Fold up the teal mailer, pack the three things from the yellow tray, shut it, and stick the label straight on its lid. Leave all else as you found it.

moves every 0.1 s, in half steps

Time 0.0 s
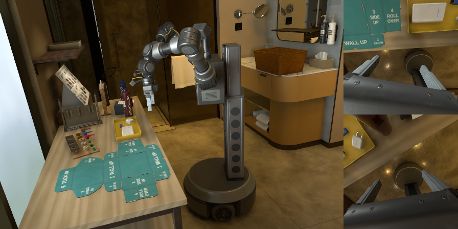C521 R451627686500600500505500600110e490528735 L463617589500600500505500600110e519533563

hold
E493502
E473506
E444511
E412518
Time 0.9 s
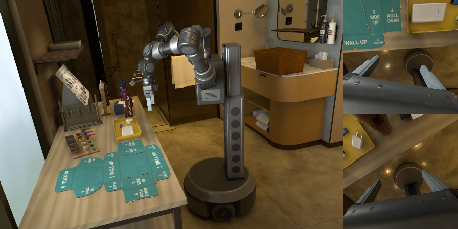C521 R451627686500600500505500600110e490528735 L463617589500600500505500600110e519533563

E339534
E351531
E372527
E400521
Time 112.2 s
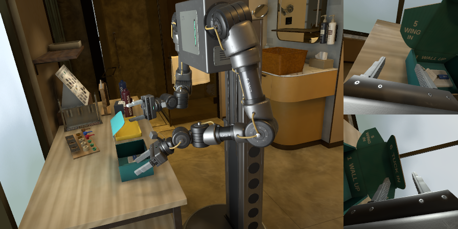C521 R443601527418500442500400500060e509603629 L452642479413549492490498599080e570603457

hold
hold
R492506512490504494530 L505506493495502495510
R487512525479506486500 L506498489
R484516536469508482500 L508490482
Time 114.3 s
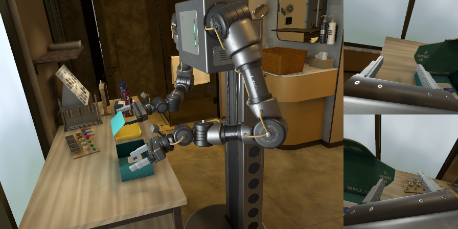C521 R424617559408509463462464585090e513599641 L451626462408536488487501599090e573598444

R466520524467510479500 L475486481497494521500
R467520526467508479500e481496508 L475486481497494521500
R469520525467508479500 L478486482498494519500
R472516523471506480500 L480488486498496517500
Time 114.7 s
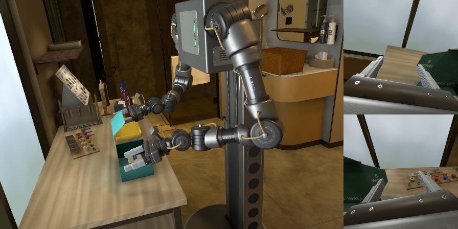C521 R417621564407514465464489593090e510599642 L446624459404523484483500599090e571599446

R477514517476506483500 L485490489499496515500
R486508511485504489500 L492494492498498509500
R493504506 L495496495
hold
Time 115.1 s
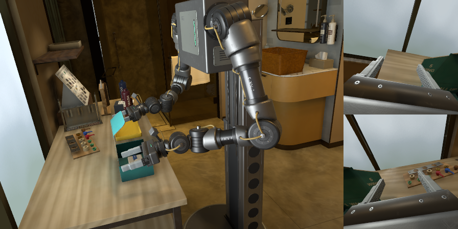C521 R415623566408517466466500594090e509598643 L444623457403518482482501598090e570600447

R500500500500500500500
hold
L500500500500500502500
hold
hold
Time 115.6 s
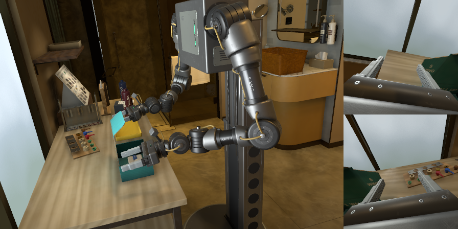C521 R415623566408517466466500594090e509598643 L444623457403517482482500598090e570600447

hold
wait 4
R479498497498500502500 L481498496
R455494490499500504500 L457494489499500504500
R420490479498498509500 L422490480498498509500
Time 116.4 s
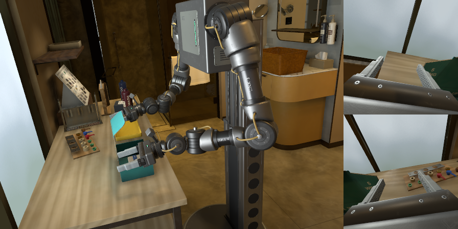C521 R410622565407515466465500594090e506598642 L440622456403515482482500598090e566601447

R400490473498498509500 L403490477498498511500
R402490473496498509500 L405490480500498508500
R425490476497500507500e443500466 L425492486499500506500
R462492476499500504500 L458496503499500504500
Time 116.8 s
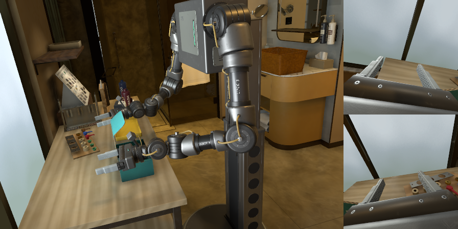C521 R392620560407509465465500594090e494599634 L422620452402510481481500598090e552603449

R493494477 L483496516
R523500485 L512500526
R541500499 L532498524
R554502494500496500500 L543500536500502500500e536500506
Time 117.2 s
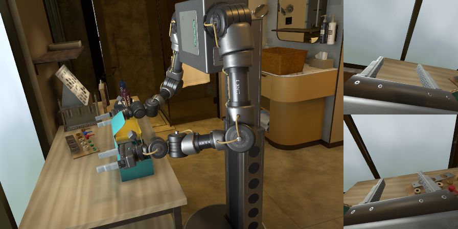C521 R396620558407509464464500593089e494600633 L425620456402509481481500598089e551603451

R560500485500496500500 L543498548500504500500
R559500471500496500500 L535498556500504500500
R553500462500496500500 L525498558502504500500
R546500457500494500500 L515500558502506500500
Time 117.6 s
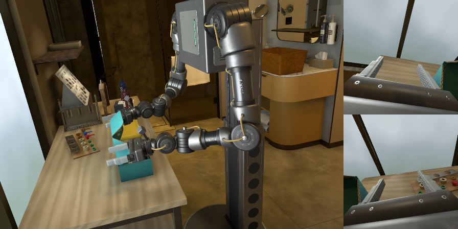C521 R407620553409509461461500592090e500601633 L431620466402509485485500599090e557604453

R538500457500494500500 L508500556500506500500
R528500461 L503500549500504500500
R517500467500498500500 L500500539
R508498480 L499500523
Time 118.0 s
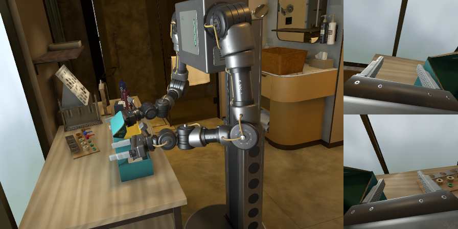C521 R411620546409509459458500591089e503603629 L432620474401509487487500599089e557605458

hold
hold
hold
R516500497 L508500510500504500500
R531502501500500500500 L520502514
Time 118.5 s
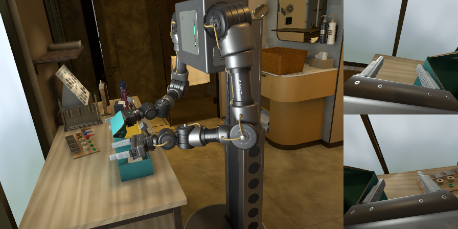C521 R412620546409509459459500591088e504603629 L432620474401509487487500599089e558605459

R542506503500500498500 L530506516500504498500
R546510502501500496500 L537510518501504496500
R545516500503498493500e521498512 L537516520500504492500
R543522501504496491500 L537522520502504489500
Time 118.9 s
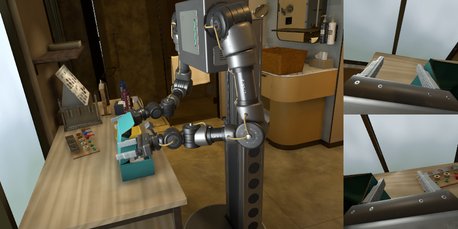C521 R419621548409510460460500592088e509603630 L438621476401511488488500599088e563604459

R541530499506490489500 L533530521501510487500
R538538498506482489500 L531538522501518487500
R536548494507474492500 L526548525498526490500
R533556491505468495500 L522556526499530494500
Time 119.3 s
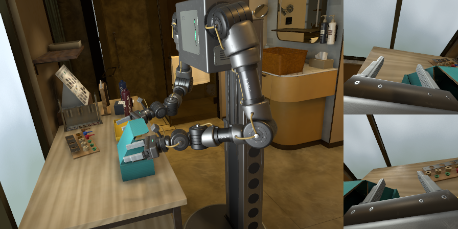C521 R425626550413515453452501588087e510600637 L445626478401516497497499600087e568602453

R526560488505474495500 L515558523499526494500
R518554488505482495500 L509552521498520492500
R510534490 L504534518
R507516492
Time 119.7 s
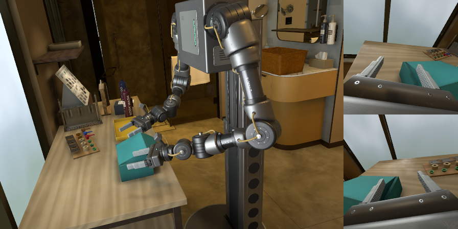C521 R429635549420518443442500581088e508598642 L448635480402519509510500600089e568600447

R505504495502498498500
hold
hold
L497500505502500500500
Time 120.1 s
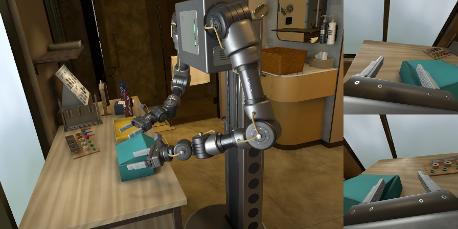C521 R429635549421519442441500581089e507598642 L448636481402519510510501599089e568600447

R499498504500504500500 L501496496502496500500
R493490522500512500500 L505490478502488500500
R493480532507514503473 L510488469500482498490e514500509
R500466529516506507500 L510492471501482494500
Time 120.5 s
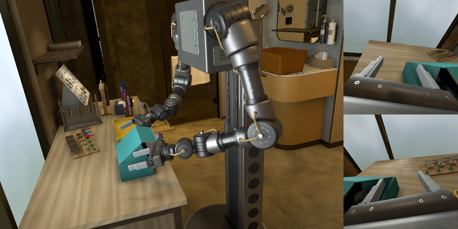C521 R428633553417520448446497584090e509598642 L449634477402520502502500600084e570600448

R508456517525496511500 L509496484500488490500
R516452507532488513500 L507504494501492487500
R519452502536484515500 L506506501501494485500
R520452500536482515500 L507508503501496485500
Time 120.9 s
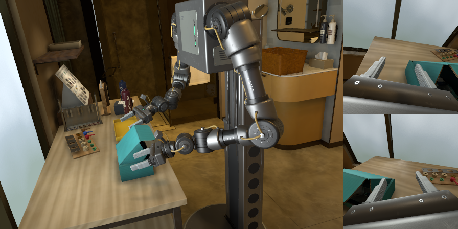C521 R431624554419524446441475577070e508595649 L450635476404529497497499600080e571600450

R518452498534482515500 L507506503499496486500
R518452498534482513500 L509508502499496486500
R518452498534482513500e480484523 L507506505501496485500
R520452498534484513500e482486520 L507506505501496485500
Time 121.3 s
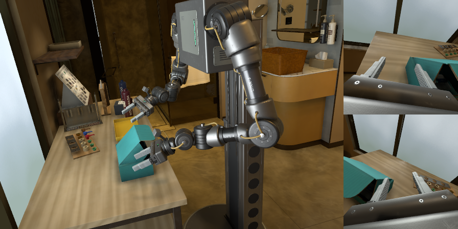C521 R435614554424530443436453561062e505591654 L452636476408538495495500600080e572601451

R518454498534484515500 L507506505501496487500
R520452498534482515500 L507506505501498487500
R521458493534482515500 L507508503501498487500
R521460485534482513500 L505506503501498487500
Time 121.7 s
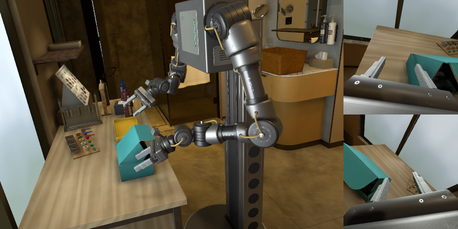C521 R439606553427536442436435540062e503590656 L453637477411546494493500600080e572601453

R520466471536482513500 L505506503500496490500
R522472460536484515500 L503506503500498492500
R524482443534484515500 L503508503501498494500
R529490426534482515500 L498506502
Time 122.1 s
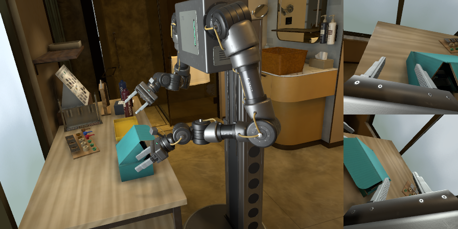C521 R443601545430543443439423516062e508597645 L453638478414550492491500600080e571602454

R530494413536482515500 L498506502
R529498410536484515500 L497506503
R529500418531486511500 L499506504
R521500438525488509500e577502358 L500504502
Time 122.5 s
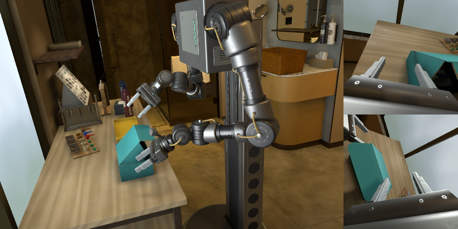C521 R449600528432550445445417492062e527606611 L453640478414550492491500600080e570602456

R514500460516492507500 L500502502
R504500483509496504500 L498502502
R501500494
R500500500
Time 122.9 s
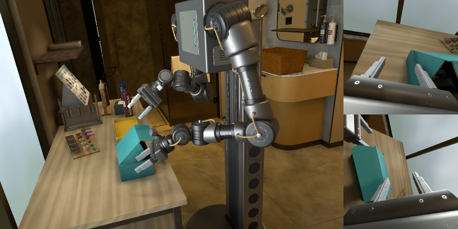C521 R450600525433551446447416486062e534605598 L453640479414550492491500600080e570602456

L500500500
hold
hold
R509518502 L498506502
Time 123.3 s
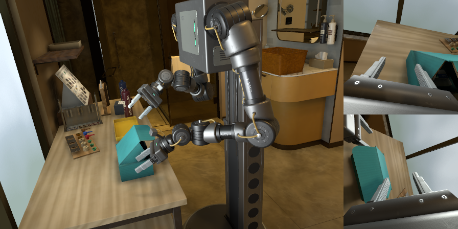C521 R450600524433551446447416486062e534605598 L453640479414550492491500600080e570602456

R517536504502500498500 L497514503
R526554508 L495520505498502500500
R526558508502500498497 L495520505
R518558506 L497518503
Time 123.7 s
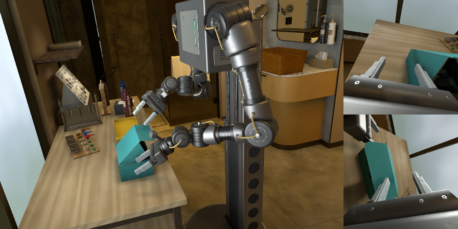C521 R455611526433553447446417485062e534605608 L452642479413549493491500600079e569603456

R504548501501500496500
R494538499
R491534498501500494495
R489532498503500493500
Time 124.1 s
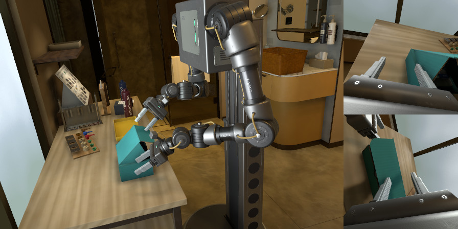C521 R455618526435555447444419485054e531605614 L452642479413549494492498600079e570602456

R487530499502500491492
R485530497502500491500
R483530498502500491500
R481528496504500491500e462504506
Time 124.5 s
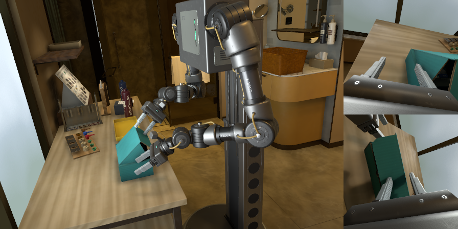C521 R453623525438559448439422484046e526606615 L452642479413549494492498600079e569602456

R479526497504500489496e460504505
R481530496505500487500
R483532496505500485500
R491538498505500487500
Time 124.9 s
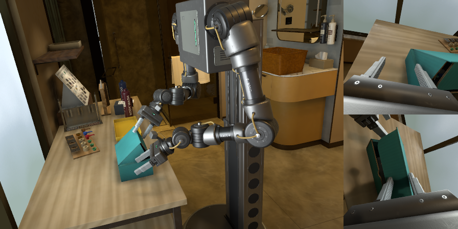C521 R450629524444566450433428482043e519606616 L452642480413549493492498600079e569603456

R498540502502500489500
R505542503502500489500
R504534501503500487500
R506522501506500480500
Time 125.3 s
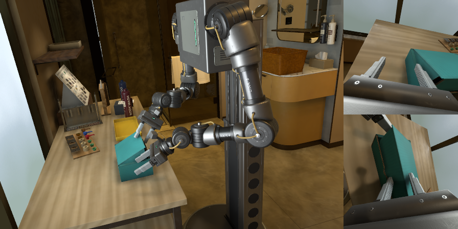C521 R452635525449571451427434481043e517606618 L452642480413548493492498600079e569603456

R508510500507500476500
R510502500508500470500
R515500501509500467500
R517504504510500469500
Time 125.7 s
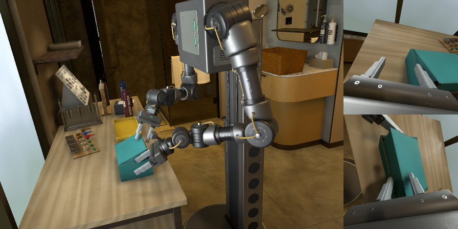C521 R454636525464582455416450478043e518607613 L452642480413549494492498600079e569603456

R520514506508500474500
R520530506
R515540505
R508540507
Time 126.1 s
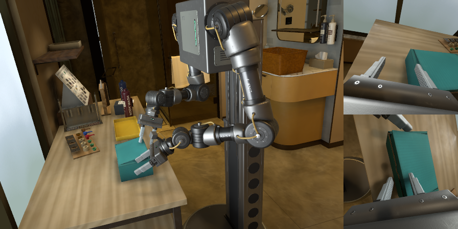C521 R458641526471586458412459477043e528606603 L452642480413549494492498600079e569603456

R503534503
R500530500500500498500
R500526498
R500518498
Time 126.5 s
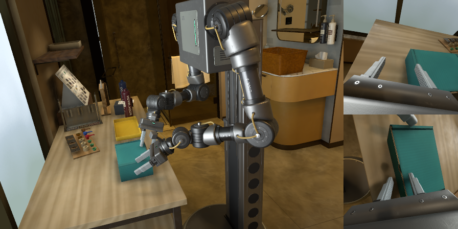C521 R458646527471586457412459477043e528606605 L452642480413549494492498600079e569603456

hold
hold
R491492506498498511500 L500504500
R484474512495498522500 L500494500
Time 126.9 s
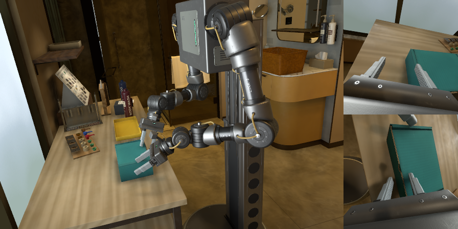C521 R457645527467584456414454477042e527606608 L452642479413549493492499600080e569603456

R477452517491498533500 L500484500
R479442523490498537484 L500474502
R480440541490500539500 L500470500
R480444560492502537500 L502474500
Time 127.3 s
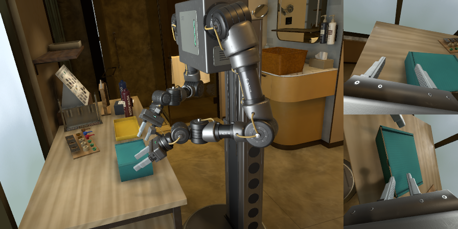C521 R453634533449570451428434480026e524605622 L452637480414550493492500600080e570603456

R482460586496506528500 L500482498
R485480608502508516500
R490492621504510509500
R490494623504510507500
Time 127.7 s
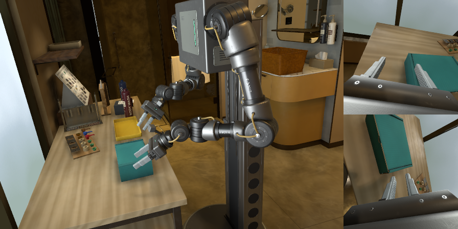C521 R450630554439565454435426483026e528599640 L452636479414550493492501600080e570603456

R492494623503512505500
R490494621503512505500
R490496621505512505500
R490496621505510505500
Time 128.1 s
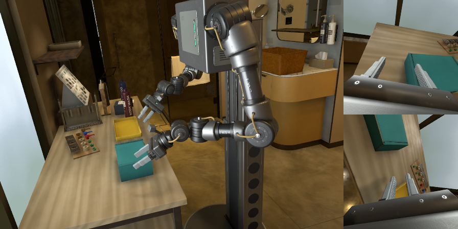C521 R449629578434564461436424486026e528587660 L452636479414550493492500600080e570603456

R490494623503510505500
R490494623504510507500e491410588
R490494623504512507500e489410578
R492494623505512505500e489410568
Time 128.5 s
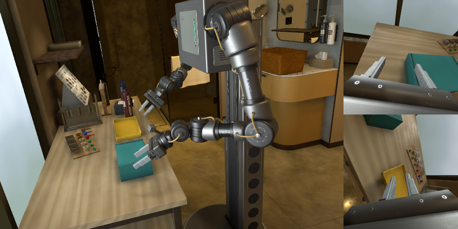C521 R447628602428561467438422489026e526570678 L452636480414550493492501600080e570603456

R492494621505512505500e487410560
R492494621505512505500e485412552
R490496621506510507500
R490494623504510507500
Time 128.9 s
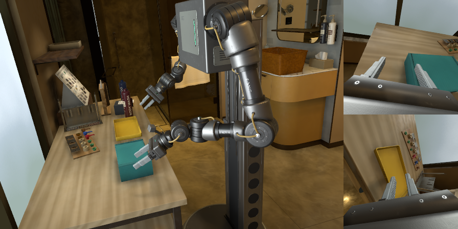C521 R445627625424560474441420490026e523552689 L452636479414550493492501600080e570603456

R490494621503512505500
R490494621503512505500 L498500500500502498500
R486494622505512505500 L498500500499504496500
R482496621505510505500e442438517 L496498501499506494460
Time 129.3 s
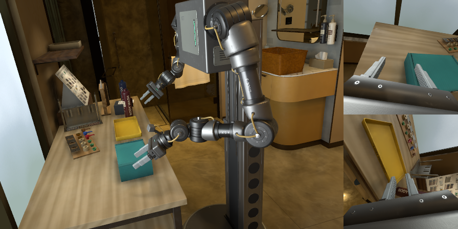C521 R443625649421558480443418493026e518537694 L452636480414551494493501600080e569603456

R475496620505510505500e414442511 L492498502500508492460
R471496619503510505500e409450504 L489498505499510488460
R467494618503510503500e426462498 L487498505498514484460
R465494618503508503500e446474496 L487498507498516482460
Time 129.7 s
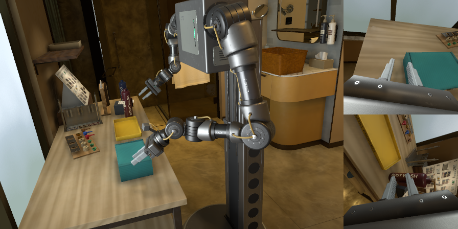C521 R437625672418556486444417495026e502527696 L449636481419559500501502600027e565602451

R461494619505508503500e458484495 L487496505498520480466
R456494616505508503500e474496495 L485496507497522478500
R451496613503506503500e489504496 L483496506497524476500
R451496609503506503500 L481494508498526474500e417476439
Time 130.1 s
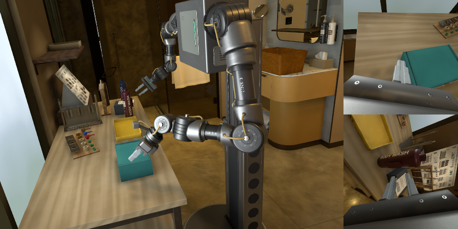C521 R429624694417554489446416495026e496525695 L446635482429570510516503599000e556600441

R451498609503506503500 L481494508498526472500e399472443
R453498603502506502500 L484496503496524472500e393474460
R463496584 L490498502497520478500e408480482
R476498557502504500500 L494500501498514484500e434490496
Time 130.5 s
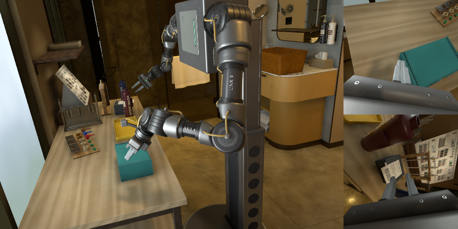C521 R420623712416553492447415495026e498531694 L444634483443580517530502595000e538595433

R488500529 L498500502500508490500
R495500513
L500500500502502498500
hold
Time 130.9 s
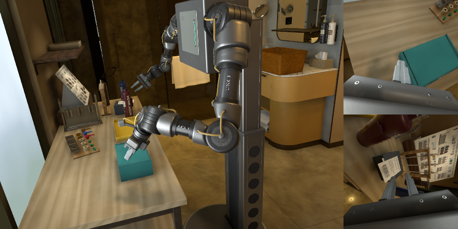C521 R419623715416553493447415495026e499532694 L443634483446582519533500594000e533595433

L500500500
hold
hold
R500514498500500502500
R498532498501500504500
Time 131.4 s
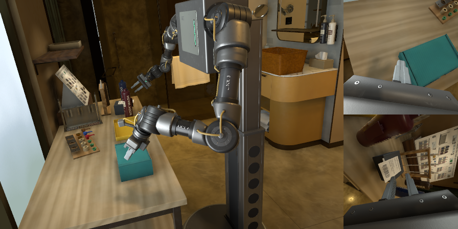C521 R419625715415553493447415495026e499533694 L443634483446582519533500594000e532594433

R498556498499500504500
R496570501499500504500
R496572499499502504500
R495562497
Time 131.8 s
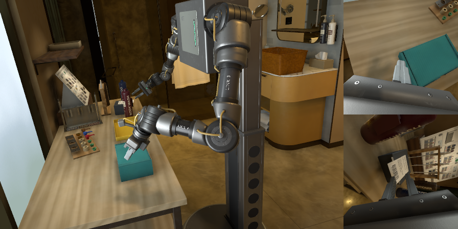C521 R418637715414550493450413496026e503550689 L443634483446582519533500594000e532594433

R495546497
R496534499
R498520498500500500500
R500508500
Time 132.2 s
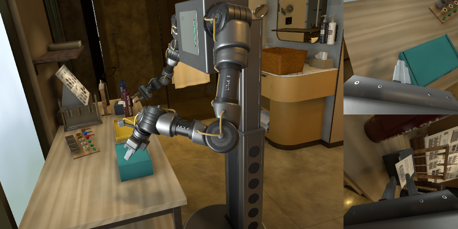C521 R417643714414550493450413496026e503560684 L443634483446582519533500594000e532594433

hold
hold
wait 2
R490500500
R480500500
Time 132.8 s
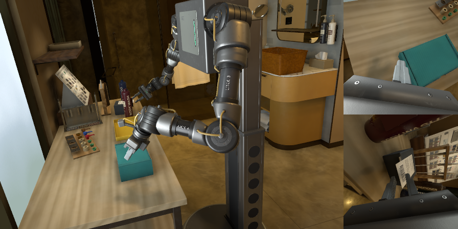C521 R417643714414550493450413496026e502560684 L443634483446582519533500594000e532594433

R475496499
R479492498500500500491
R489490498
R496490499
